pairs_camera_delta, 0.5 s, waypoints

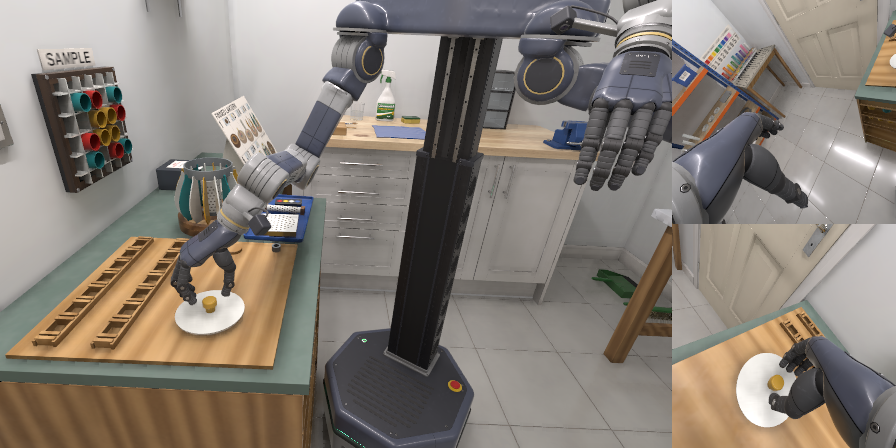R -234 127 674, -4 89 44, -93 13 -35, 43, tips 15 18 124, 21 75 125, 4 76 125, -12 76 122, -28 78 109. L 329 -77 477, -5 89 45, 55 -35 76, 96, tips 15 12 123, 21 -106 124, 4 -106 125, -13 -107 122, -28 -104 102. Base. Camera 485, 5 -89 -44

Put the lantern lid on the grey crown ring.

R: position x=-2 y=+18 z=+10 rotation rx=-0.1 ry=-0.8 rz=+0.4 grip=-15 thumb thumb_x=+0 thumb_y=+7 thumb_z=+0 index index_x=+0 index_y=-7 index_z=+0 middle middle_x=+0 middle_y=-9 middle_z=+0 ring ring_x=+0 ring_y=-9 ring_z=+0 little little_x=+0 little_y=-8 little_z=+0 | L: position x=+0 y=+0 z=+0 | base forward=+0 left=+0 turn_left=+0.0
